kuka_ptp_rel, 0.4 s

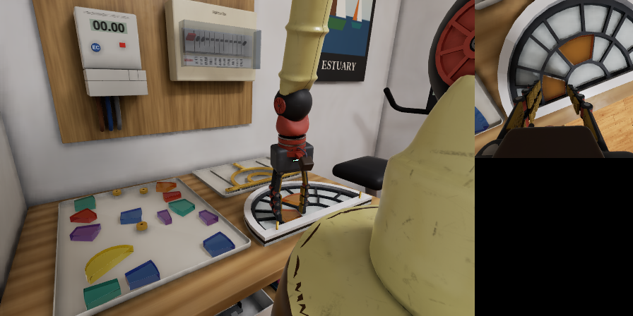R joints 42 9 45 109 -23 12 20, 333 -302 40, 1 -12 -99, -64 -76 9, 59. Torso joints 292. Base. Camera 92 251 361, 57 -76 -30, -80 -60 0

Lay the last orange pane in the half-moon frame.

PTP_REL {A1 -2.95, A2 -0.30, A3 -4.01, A4 -0.44, A5 8.59, A6 4.51, A7 3.31}
GRIP(65.5)
